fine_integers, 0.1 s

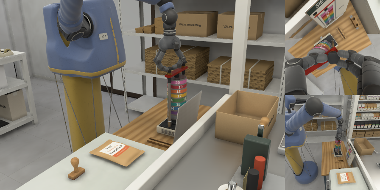R 719 -208 1135, 0 0 -100, -64 -77 0, 24, tips 0 -24 157, 15 22 159, -15 22 160. Base. Camera 1410 -1474 1556, -53 77 -36, 83 55 -4
71910,-20830,113538,29495,-10694,-46,2365,0,-2425,15720,1517,2213,15922,-1517,2166,15973,0,0,0

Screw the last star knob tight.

71836,-20844,113471,26624,-16494,44,870,0,-1567,15394,1517,1496,15649,-1517,1295,15637,-1,-2,0
